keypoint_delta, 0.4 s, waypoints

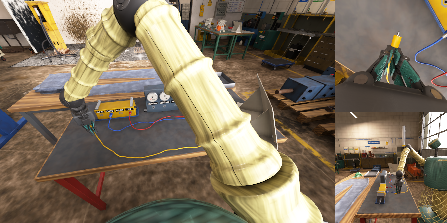R -427 532 459, -4 100 6, 79 0 62, 7. Base. Head -20 41. Camera 616, 0 65 76, 100 0 0

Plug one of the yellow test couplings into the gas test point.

R498514559508500515504500492 B500500500
